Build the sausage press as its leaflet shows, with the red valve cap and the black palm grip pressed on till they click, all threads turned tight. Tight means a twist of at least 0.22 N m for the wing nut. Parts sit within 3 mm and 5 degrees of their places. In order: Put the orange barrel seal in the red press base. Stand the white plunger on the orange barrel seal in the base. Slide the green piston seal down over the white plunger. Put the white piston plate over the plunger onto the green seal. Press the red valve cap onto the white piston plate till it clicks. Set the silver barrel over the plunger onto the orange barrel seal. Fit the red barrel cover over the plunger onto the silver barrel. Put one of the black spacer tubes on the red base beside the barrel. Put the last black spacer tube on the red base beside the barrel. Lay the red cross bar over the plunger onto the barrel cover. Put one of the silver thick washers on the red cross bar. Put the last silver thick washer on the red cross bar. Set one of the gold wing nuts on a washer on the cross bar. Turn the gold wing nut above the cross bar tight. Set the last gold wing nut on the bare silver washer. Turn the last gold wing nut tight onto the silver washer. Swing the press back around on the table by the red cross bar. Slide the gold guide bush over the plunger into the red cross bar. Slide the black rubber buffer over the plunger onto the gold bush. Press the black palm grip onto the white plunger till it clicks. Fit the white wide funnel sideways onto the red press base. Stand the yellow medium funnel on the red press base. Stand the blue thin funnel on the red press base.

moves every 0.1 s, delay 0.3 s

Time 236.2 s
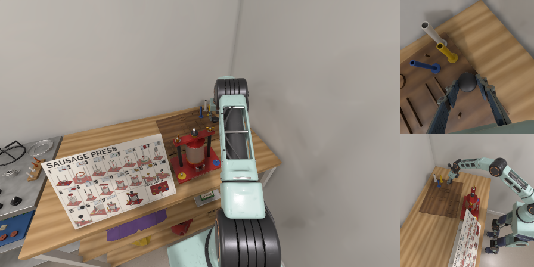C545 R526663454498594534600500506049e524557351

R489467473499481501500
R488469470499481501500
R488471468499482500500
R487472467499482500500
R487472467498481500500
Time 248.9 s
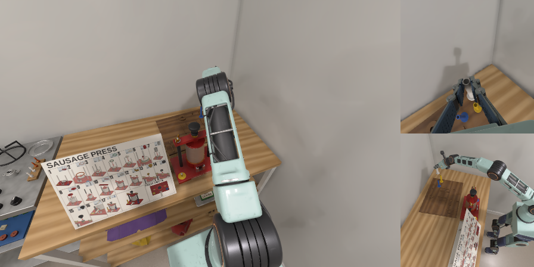C545 R517626484500568573600501499018e510553349

R517481469491517502500
R516484468491516502500
R517485467491516503500
R518486465491517503500
R518486466492517504500
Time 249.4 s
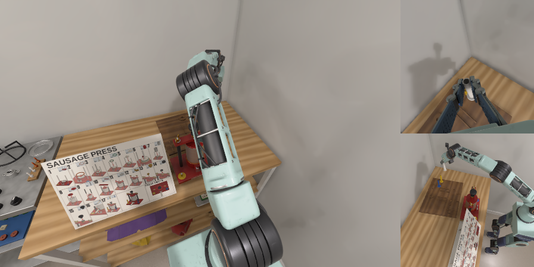C545 R526612469518579558595502469018e500545342

R517487465492516504500e498492494
R518488464492516505500e499493495
R517489464493517505500e502492495
R518490464493517505500e505491494
R519489463493517506500e506490494
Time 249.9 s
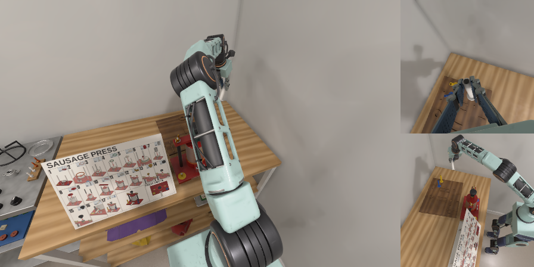C545 R536604451527588539581501442018e498539338

R519489463494517507500
R519490463495516507500
R518491463495516507500
R518490463495516507500
R519490463495517508500
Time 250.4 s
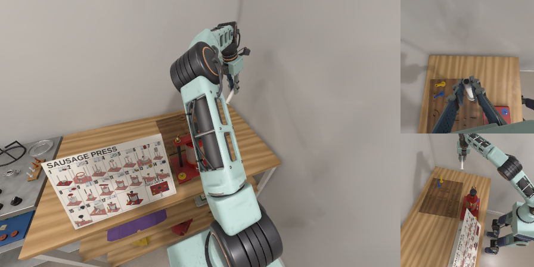C545 R545598431526594520560501420018e500533333

R519491463496517508500
R519492464496516508500
R519492463497516508500
R519493463498516509500e511489490
R520494463498516509500
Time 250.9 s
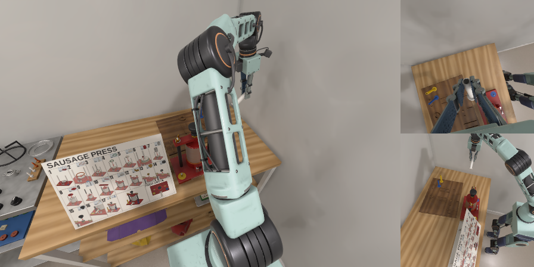C545 R555592412517598506533501405018e505526328

R520496465498516509500
R521498465499516509500
R521499466500515508500
R518500472500512506500
R513501481500508504500
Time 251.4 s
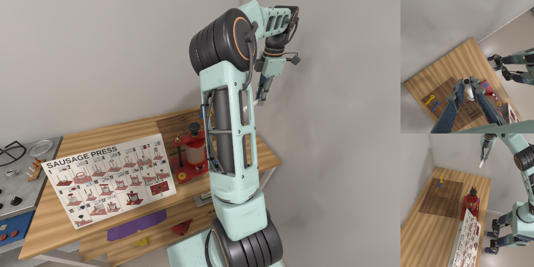C545 R566589392501600500503500400018e512520322

R507501491500504502500
R502501497
hold
hold
hold
